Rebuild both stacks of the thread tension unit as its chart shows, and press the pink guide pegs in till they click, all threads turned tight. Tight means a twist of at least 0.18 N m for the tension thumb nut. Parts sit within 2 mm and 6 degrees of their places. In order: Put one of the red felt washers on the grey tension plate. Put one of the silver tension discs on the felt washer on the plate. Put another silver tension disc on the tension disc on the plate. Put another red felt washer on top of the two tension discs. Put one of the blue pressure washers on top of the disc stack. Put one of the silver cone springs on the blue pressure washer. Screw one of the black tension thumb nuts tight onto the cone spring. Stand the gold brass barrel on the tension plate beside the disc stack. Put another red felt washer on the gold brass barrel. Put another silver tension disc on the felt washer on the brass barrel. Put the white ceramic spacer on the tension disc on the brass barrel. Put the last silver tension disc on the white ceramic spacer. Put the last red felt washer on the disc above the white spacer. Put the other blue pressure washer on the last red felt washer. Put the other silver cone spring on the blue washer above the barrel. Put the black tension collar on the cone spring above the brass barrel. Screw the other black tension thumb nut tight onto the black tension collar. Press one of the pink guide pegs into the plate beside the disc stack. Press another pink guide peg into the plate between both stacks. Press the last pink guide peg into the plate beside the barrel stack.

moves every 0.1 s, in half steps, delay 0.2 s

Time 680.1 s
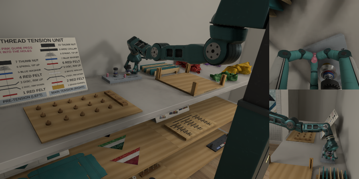C522 R505608578494599510467508406010t500488636i513507635m489506636e539552501

Ri490490491m510491490
Rt500505496i493493494m507494493
Rt500502499i498498499m502498499
Rt500499500i501500500m499500500
Rt500499500i501501500m499501500
Rt500498500i502501500m498501500
Rt500498499i502501500m498501499
Rt500494499i504502500m496502499
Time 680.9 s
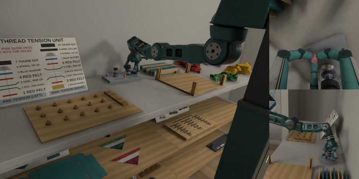C522 R505608578494599510467508406012t500486637i513508635m488507637e539552501

Rt500495500i503502501m496502500
Ri502501501
hold
R500494500
R500472500
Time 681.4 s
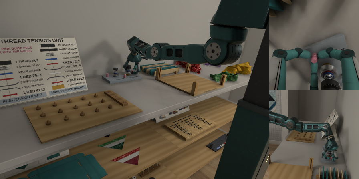C522 R505608578494599510467508406022t500480636i517510636m483510636e539552501

R500448500
R500424500
R500410500
R500402500
R502406496
